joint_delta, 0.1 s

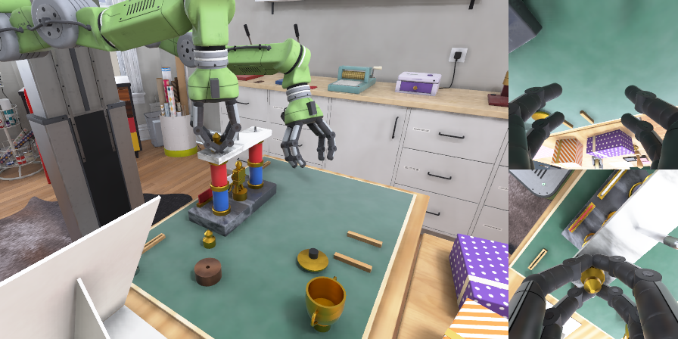R joints -15 4 83 15 45 -127 15, 555 -70 203, 0 0 -100, 71 71 0, 0, tips 19 -7 145, 18 6 145, -18 6 146, -18 -2 145. L joints 1 6 55 34 37 -86 -96, 670 152 113, 38 -20 -90, 48 88 0, 68, tips 18 42 146, 18 -42 146, -18 -42 147, -18 42 146. Torso joints 820. Base. Camera 935 -497 424, -50 74 -45, 83 56 -1

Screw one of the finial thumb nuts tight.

R500496509498503495783500t500506497i500489495m500487494r500510495 L500497505502502495503500t500500500i500500500r500500500 T498 B500500500
